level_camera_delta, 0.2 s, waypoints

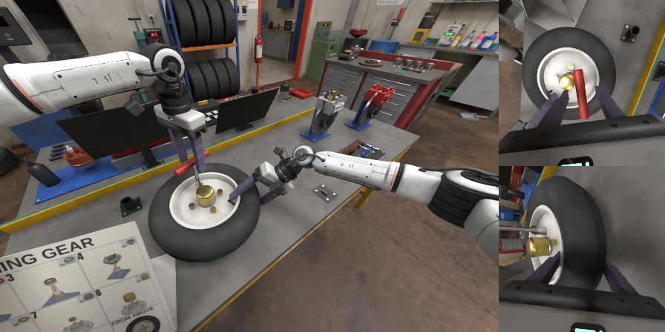R -18 490 344, -70 71 -9, 71 70 9, 94. L -171 333 370, -2 100 -2, -83 -1 56, 66. Base. Head 0 43. Camera 1366, 0 68 73, 100 0 0

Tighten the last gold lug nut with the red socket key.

R500500500500500501490 L499471500500463500501 B500500500
